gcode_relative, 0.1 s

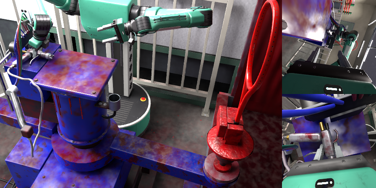R 659 -157 1166, -4 -34 -94, -99 10 1, 33. L 535 151 1259, 31 -91 -28, 13 -25 96, 64. Camera 1789 693 2120, -71 -19 -68, -28 96 2

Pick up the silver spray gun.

T1 G91 G1 X-3.0 Y2.4 Z1.3 A0.0 B0.0 C-3.1 S0.1
